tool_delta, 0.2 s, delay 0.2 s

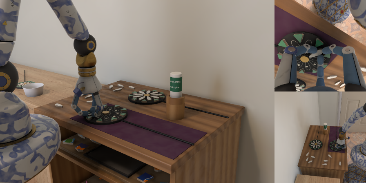R -178 378 904, -1 100 0, -74 -1 67, 17, tips 0 -18 133, 13 8 132, -14 9 133. Base. Camera 391, -1 31 95, 100 3 0

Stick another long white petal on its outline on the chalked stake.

R500500498500500501505t500498500i503502500m498501500 B500500500
